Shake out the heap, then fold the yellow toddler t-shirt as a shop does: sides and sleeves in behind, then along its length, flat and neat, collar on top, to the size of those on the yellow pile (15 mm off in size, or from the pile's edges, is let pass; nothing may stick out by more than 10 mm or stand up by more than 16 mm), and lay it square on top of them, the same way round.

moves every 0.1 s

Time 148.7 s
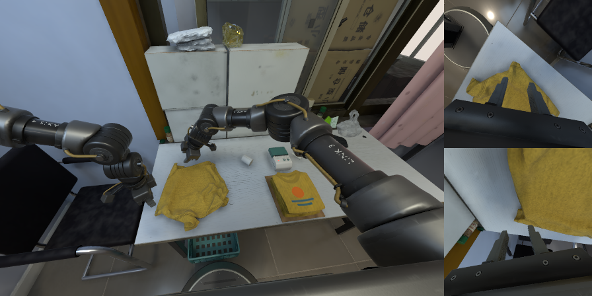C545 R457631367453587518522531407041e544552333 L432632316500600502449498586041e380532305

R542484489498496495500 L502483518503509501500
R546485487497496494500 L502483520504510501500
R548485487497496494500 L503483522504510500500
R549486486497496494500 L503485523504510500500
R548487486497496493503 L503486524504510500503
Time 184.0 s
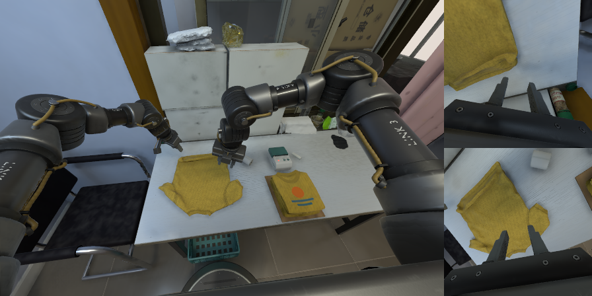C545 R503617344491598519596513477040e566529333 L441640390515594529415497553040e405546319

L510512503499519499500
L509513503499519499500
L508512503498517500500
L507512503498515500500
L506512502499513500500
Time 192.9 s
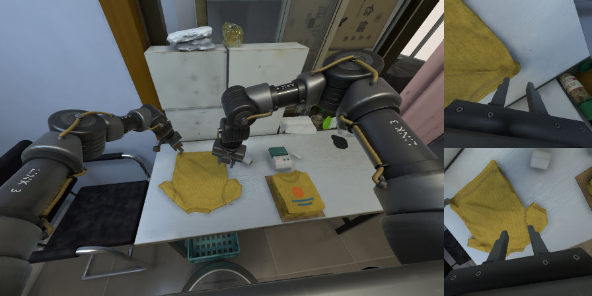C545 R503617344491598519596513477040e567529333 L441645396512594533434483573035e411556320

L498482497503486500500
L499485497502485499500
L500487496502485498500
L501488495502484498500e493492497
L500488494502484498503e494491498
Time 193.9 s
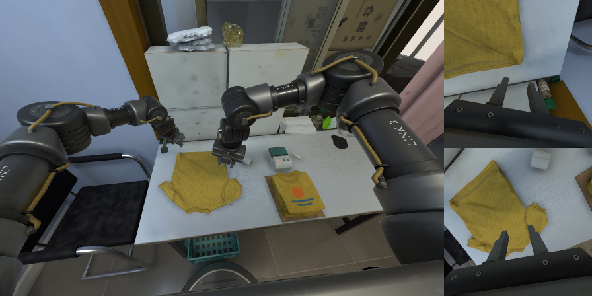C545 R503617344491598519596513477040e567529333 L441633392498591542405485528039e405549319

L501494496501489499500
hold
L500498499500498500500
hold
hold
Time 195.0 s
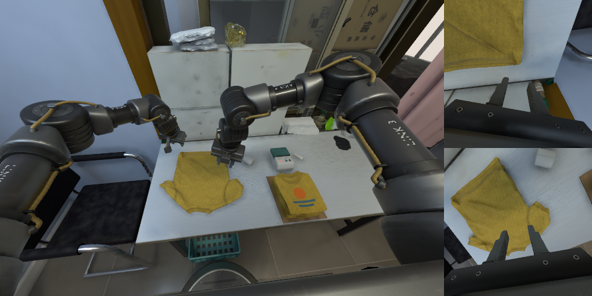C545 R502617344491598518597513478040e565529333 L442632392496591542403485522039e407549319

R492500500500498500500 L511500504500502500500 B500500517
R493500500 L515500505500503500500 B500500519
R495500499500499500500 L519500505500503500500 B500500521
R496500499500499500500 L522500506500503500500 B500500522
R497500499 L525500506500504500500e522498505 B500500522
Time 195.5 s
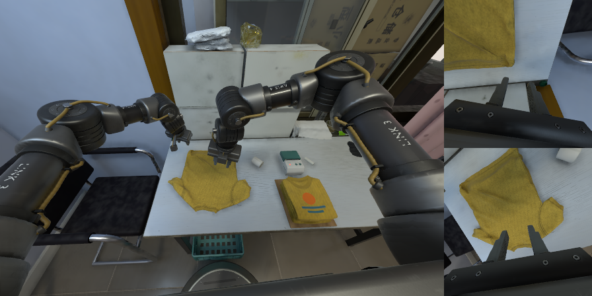C545 R499617344490598518597513480040e563529333 L451632394497591542405485526039e414550321

L526500507500504500500 B500500521
R500500500 L528499507500504500500 B500500520
R502500500 L527499506500504500500 B500500518
R503500500 L526500505500505500500 B500500515
R504500500500501500500 L524500504501504500500 B500500513
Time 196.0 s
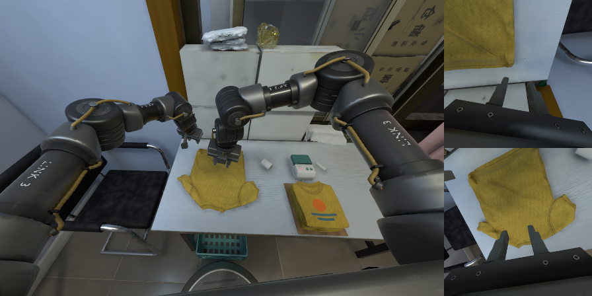C545 R499617344490598518597513481040e563529333 L464632397501591542407485533039e426550323

R505499500 L520500504501503500500 B500500510
R507499500500502500500 L516500503500502500500 B500500506
R508500500 L514500502500502500500
R508500500500502500500 L512500501500502500500
R506500500 L509500501
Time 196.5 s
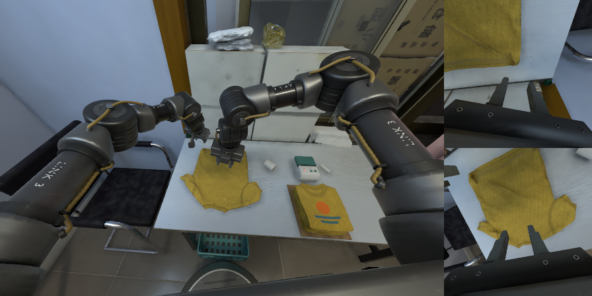C545 R502617344491598518597513478040e566529333 L472632399502591542408485537039e434551323

R504500500 L506499501500501500500
hold
hold
L500500500
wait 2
R494502500498503502500 L499499500500504501500
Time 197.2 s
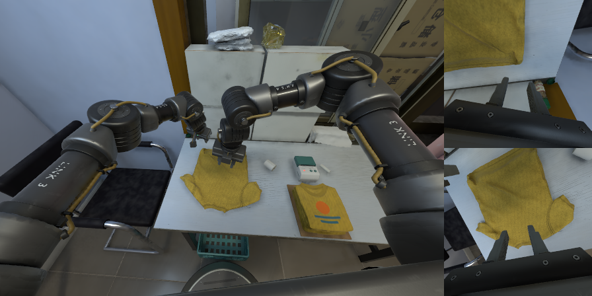C545 R503617344491598518596513477040e567529333 L473632399503591542409485538039e435552323

R488505500495507504500 L499498500501507502500
R481508500493510506500 L498497500501510503500
R477509500491512507497 L498498500501512504500
R472510500491513507500 L497497500501514505500
R470511501490514508500 L496496500501515505500
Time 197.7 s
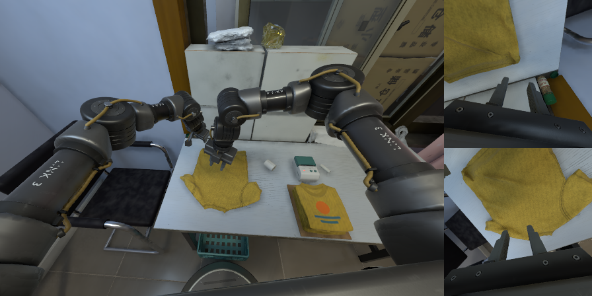C545 R492621345483598507589519457037e563536334 L472630399505590543419479555039e433550323

R467513501490514508500 L496496500501516505500
R466513501490514508500 L496496501501516505500
R466514502491514508500 L497496500501516505500
R467514502491513508500 L496496500501516505500
R468514502492511507500 L497496500501516505500
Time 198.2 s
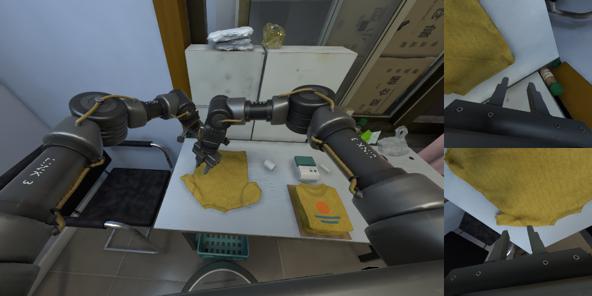C545 R476628346470595496573520435037e555547335 L470629399509590542440471575039e429547323

R470513502494509505500 L497496500501516505500
R472514504497505503500 L497497500501515504500
R473514506 L496497500502515504500e493491499
R474516508 L495497500502514503500
R474516509 L496496500502514503500
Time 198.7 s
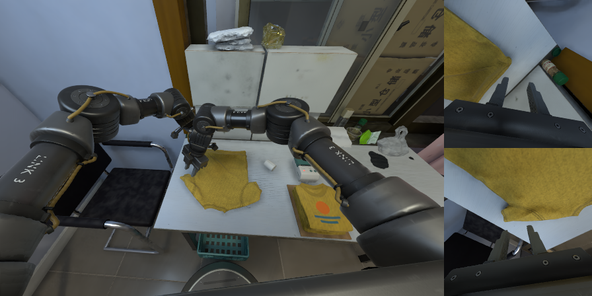C545 R462636349467594494568520429037e543555333 L469627399514590542463465586039e426543323

R475516509 L496497500502514503500
R476516509 L497497500503514503500
R478517509 L496497500503514503500
R479516509 L497497500503514503500
R483516508 L497498500502514503500
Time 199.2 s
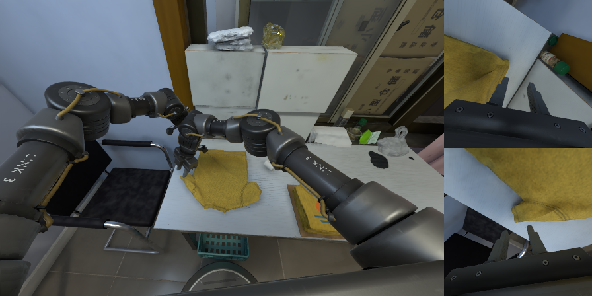C545 R451644353467594494568520430037e526560327 L467626399520589542488460591039e421541322

R487516506 L497499500502514503500
R492516503 L497499500503515504500
R497516501 L497499500504515504500
R500516500 L498499500504515504500
R501515500 L498499500504515504500
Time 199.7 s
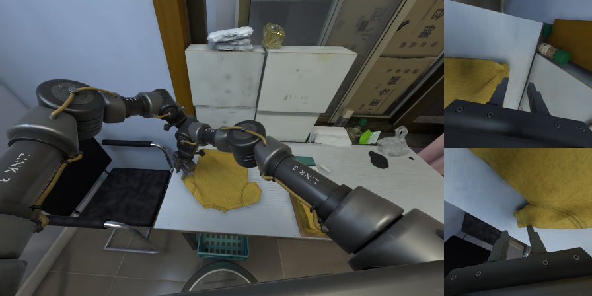C545 R448652354466594494568520430037e517565322 L466625400524588541514455588039e419540322

R500513500 L499500500504515504500
R500510500500500500495 L498500500504514505500
R500507500 L499500500503513505500
R501504500500500500491 L500499500503512505500
L501500500503511505500e500501500
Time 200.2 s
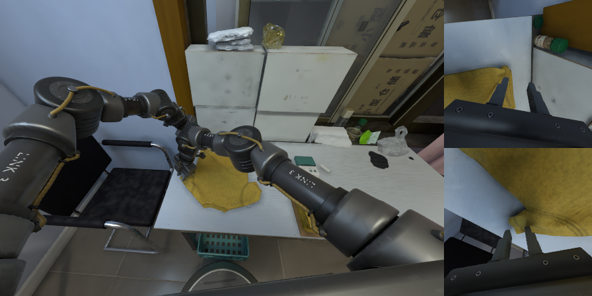C545 R448656355466594494568520430028e515568320 L465625400527587541537452579039e418538322

R501502500500500500496 L500500500504511505500
L499501500504511505500
R500502500500501500496 L500500500503511505500
L500500500503511505500e499502500
R501502500500500500496 L500500501503511505500
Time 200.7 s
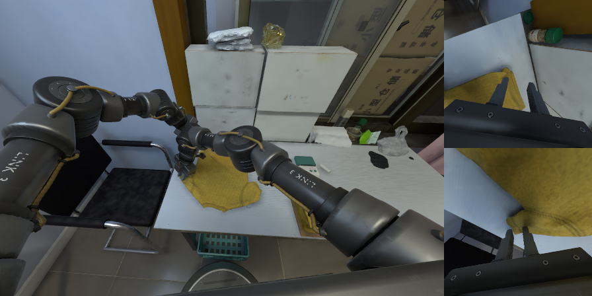C545 R448656354466594494568520429015e516568320 L465625400527587541556451567039e418538322

L499501501503511505500
R501502500500500500497 L500500500503511505500
L500500500503510505500e500500500
R501502499500500500497 L501500500504510505500
L500500500504510505500
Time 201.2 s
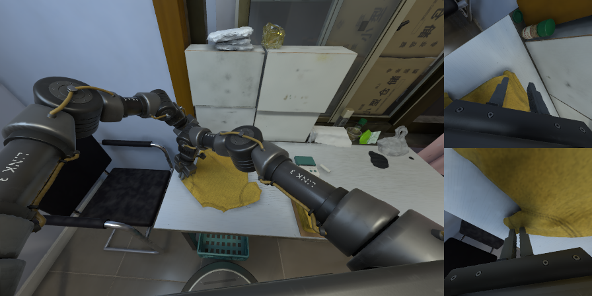C545 R448656354467594494568520429008e516569320 L465625400527587541571454553039e418538322

R500502500500500500497 L500500500503511505500
R500502499 L500500500503511505500e498503500
L500500500503511505500
R500502499 L499500500503510505500
L500500500503510505500
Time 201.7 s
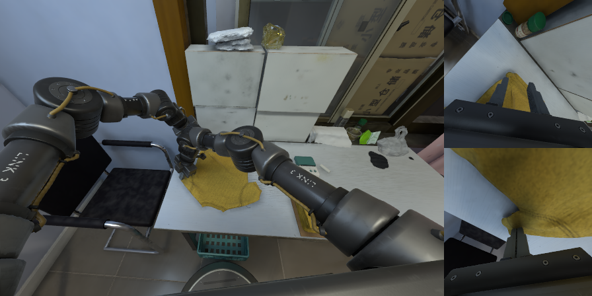C545 R448657354467594494568520429000e517569320 L465625400526587541583458536039e418539322

R500500498502499501500 L501501500503510505500e500502500
R500497496503498502500 L501503500503510506500e501506501
R499494496504497502500 L500504500502510507500
R498490496505496503500 L502504499503509508500
R498488494505495503500 L502504498503509508500
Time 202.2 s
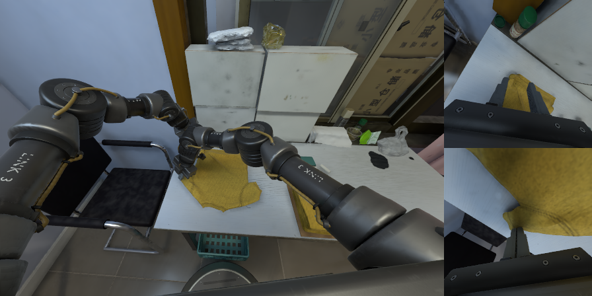C545 R448654352464593498570526434001e523568324 L466627399523588541593467519039e420539322

R498487493506495503500 L502504498503509508500e506502501
R498489493506496503500 L502505499502510507500e504506501
R498490493505496503500e514492508 L501507499502510507500e504505502
R499492492504495503500 L502509498502509508500e508503501
R500493491503494503500 L502511497502509510496e512506502
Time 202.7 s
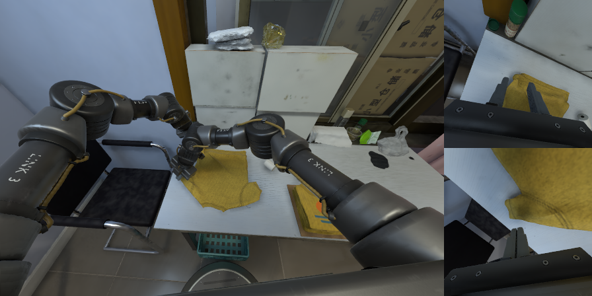C545 R447649348459591503574535443001e531564328 L466630398518589541598479502039e423541322

R501495489503494503500 L503513496501509510500e512509502
R502495489503494503500 L503514496501509510493e512511502
R502496491503495502500 L502513497501508508500e509508501
R501497493502496502500 L501511497501507507500e509506501
R500498496 L500506498500504504500
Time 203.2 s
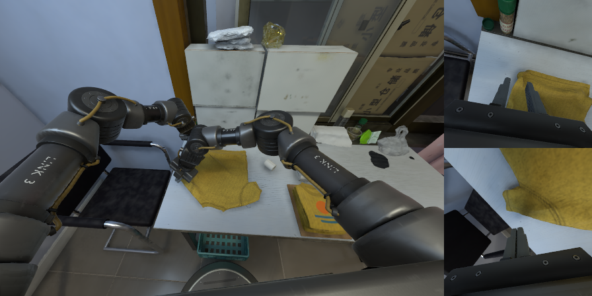C545 R448646344455589504577541451001e536563330 L467636397510591540599494488032e428545323

R500499498
R500501498500499500500 L500500500
hold
R500500500
hold
R502499501 B500500501
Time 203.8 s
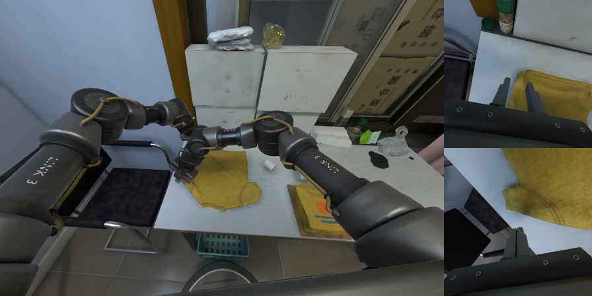C545 R448647344455589504577541452001e536563330 L467637397510591540599494487032e429545323

R503500501500501500500 L498500499 B500500504
R504500502 L494500499500499500500 B500500509
R505500502500501500500 L489500498500498500500 B500500514
R506500503500502500500 L486499497500498500500 B500500517
R509500504500503500500 L487499497500498500500 B500500519
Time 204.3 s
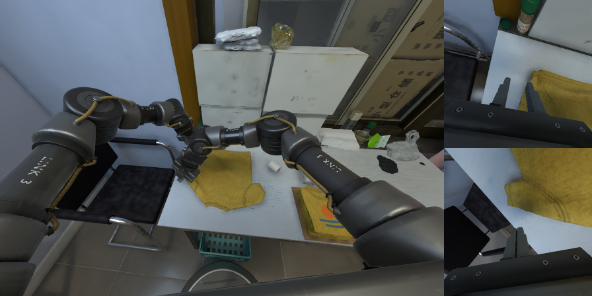C545 R450647345455589505576541450001e539563330 L463636396509591540599495490032e426544323

R513500504500503500500 L491500498 B500500521
R515500505500503500500 L495500499500499500500 B500500520
R517500506500503500500 L498500499 B500500518
R517500506500504500500 L502500500 B500500515
R516499505500504500500 L506500501500501500500 B500500512
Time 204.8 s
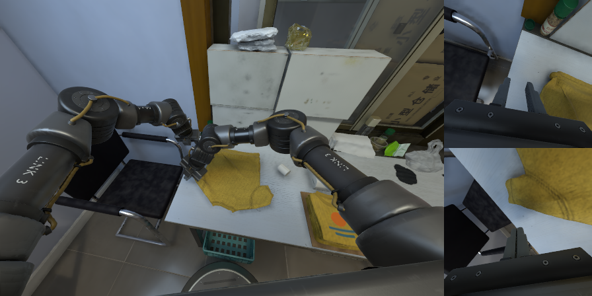C545 R458647347455589507573541445001e546563332 L462636396509591540599494491032e424544323

R514499504500503500500 L509500501 B500500508
R512500504500502500500 L511500502500502500500
R510500503500502500500 L512500502500502500500
R508500502 L511500502
R505500501500501500500 L507499502500501501500
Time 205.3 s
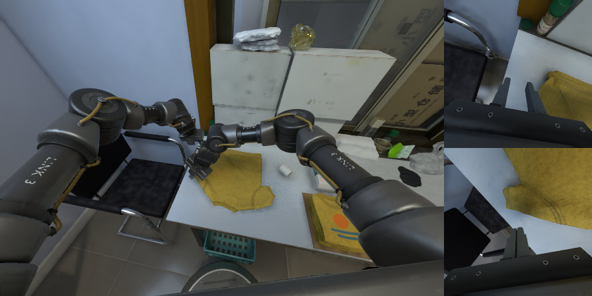C545 R463647349455589509571541443001e551563333 L467637397510591540599494488032e427545323

L503499501
hold
R500500500
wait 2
R500500502498503498508 L500498501500500498500
R501500505496506496515 L500496502500501496500
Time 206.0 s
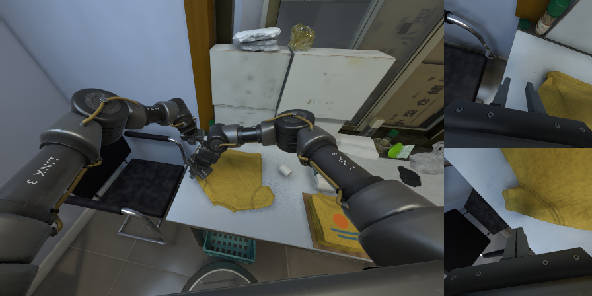C545 R463647349456590509570540441001e551563333 L467636397510591540599494488032e428545323

R500500507494508494500 L499493504500502495500
R500501509492510493522 L499491505500502494500
R501501511491511491500 L498490506500502493500
R501501512491512491507 L499490506499502492500
R501501512491512491500 L499490507499502492500
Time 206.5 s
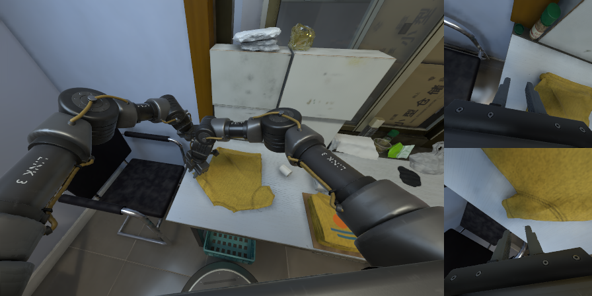C545 R464647354469595503563523426030e540561331 L467632400521590539597484484032e423544323

R501501512491513491508 L499489507500502492500
R502501512492512491500 L499490506500502492500
R501500510492511492508 L498490505500501493500
R501500508493509493500 L499492504500501494500
R501501506495508494500e457504476 L500494503500501495500
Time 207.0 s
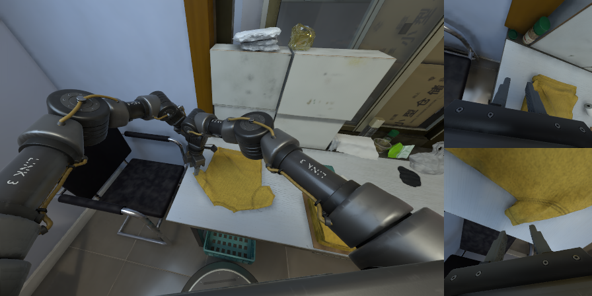C545 R465648359482598493549502413046e519561323 L466627403533586538594472482032e418545322

R500504504e474505483 L500497502500501497500
R500509502499502499500e490505493 L500498501
R500516501e499505499
R500520501e502505500
R500518500e503503502
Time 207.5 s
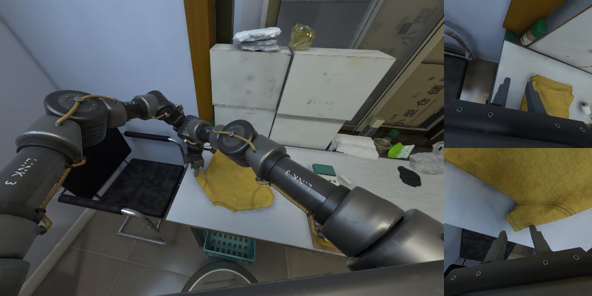C545 R464653361485598491545499411046e512563319 L466626403536585537593469481032e417545322

R500514500e503502502
R500508500
hold
R500501500
R500501500500500500495
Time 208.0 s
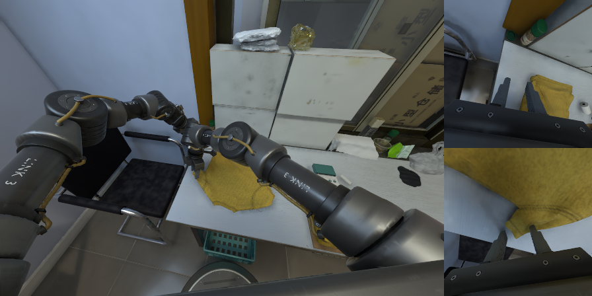C545 R464657361485598491545499411046e513564319 L466626403536585538593469481032e417545322

hold
hold
hold
R500501500501500500495
R501501499
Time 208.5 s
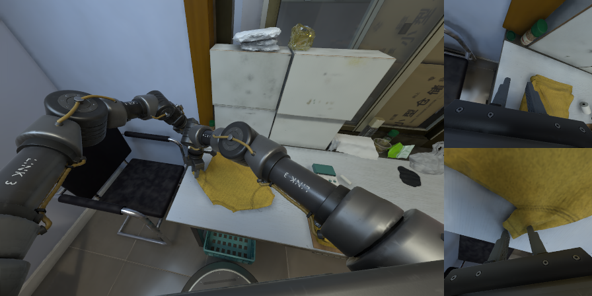C545 R464657361485598491545499411036e513564319 L466626403536585538593469481032e417545322

R501501499500500500497
R500501500500500500490
R500501500500500500497
hold
hold
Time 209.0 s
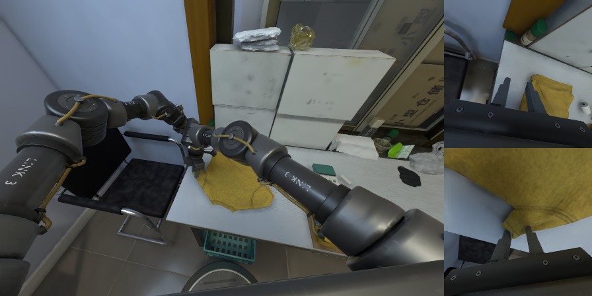C545 R465657360485598491545499411030e514564320 L466626403536585538593469481032e417545322

hold
R500501500500500500495
R501502499
hold
hold
hold
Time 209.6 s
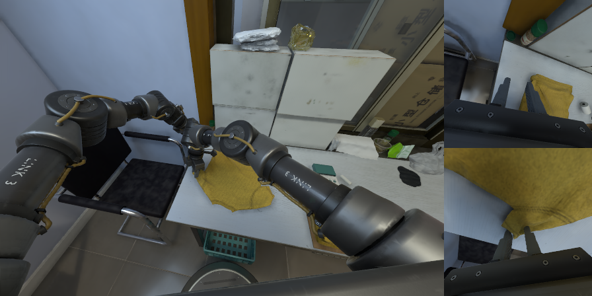C545 R465657360485599491545499411025e514564320 L466626403536585538593469481032e417545322

R500501499500500500495
hold
hold
hold
R501502499500500500496
hold
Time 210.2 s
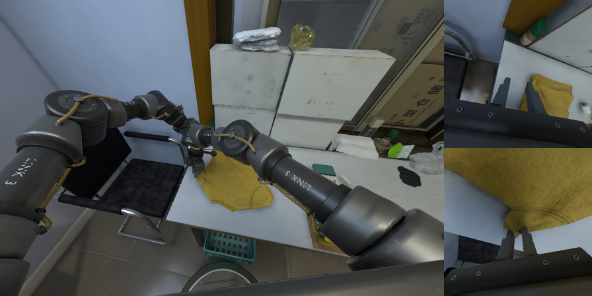C545 R465657360485599491545499411016e514563320 L466626403536585538593469481032e417545322

R501502499500500500497
hold
R500502500500500501497
hold
R501502500
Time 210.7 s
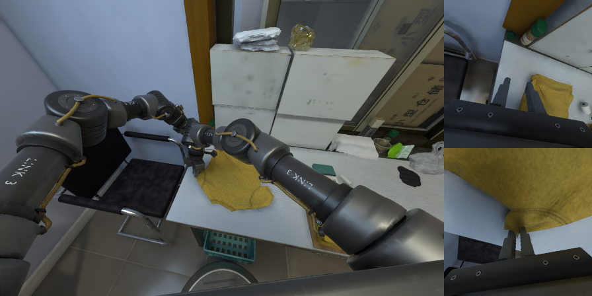C545 R465657360485598491545499411011e515563321 L466626403536585538593469481032e417545322

hold
R500502500500500500497
R500502500
hold
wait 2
R500502499
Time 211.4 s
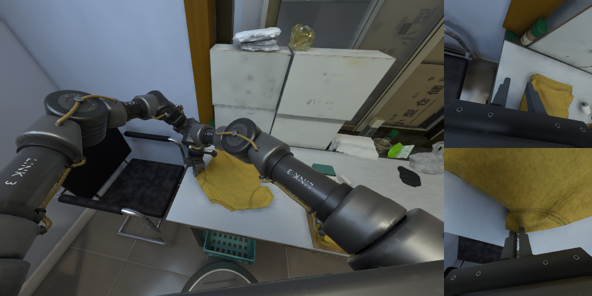C545 R465657359485598491545499411006e515563321 L466626403536585538593469481032e417545322

hold
hold
hold
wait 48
Le497510500
Le496515500
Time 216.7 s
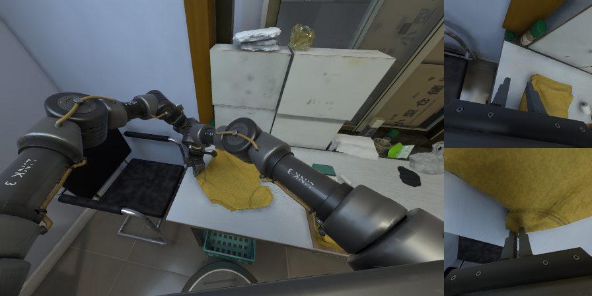C545 R465657359485598491545499411006e516563321 L466626403536585538593469481032e417546322

R500502500500500500495 L500501500e497518499
Le499516500
Le500517500
Le500516498
Le501515499
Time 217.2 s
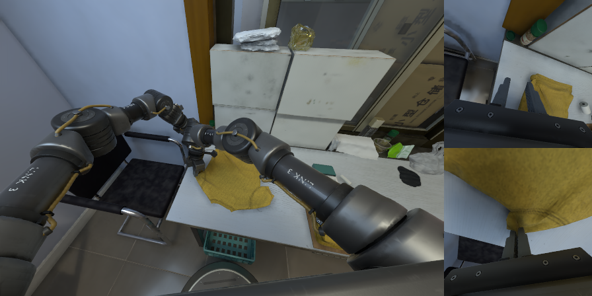C545 R465657359485598491545499411004e516563321 L466626403536585538593469481032e416555322

R501502499 Le502513499
R501499498503498501500
R501494496505495503500 L501501500
R500488495508493505500e532486519 L502500500500500501500
R500483494509492506500e536485518 L503499500
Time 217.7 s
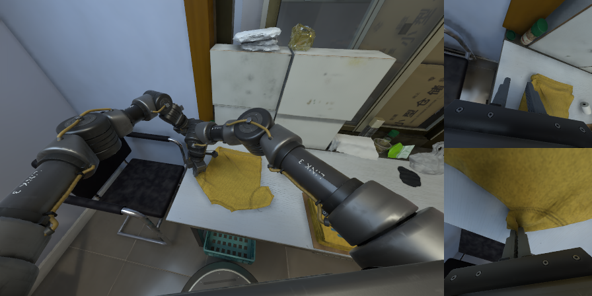C545 R465654358481598498551508414003e523559326 L467627403535586537593470481032e417558321

R500482493509492506500 L503499499
R500484492509492506500 L503500499501500501500
R498489491508491505500 L506502499502500503500
R498493490507490504500 L510504499502500504500
R498495489506490504500 L514507499502500505500
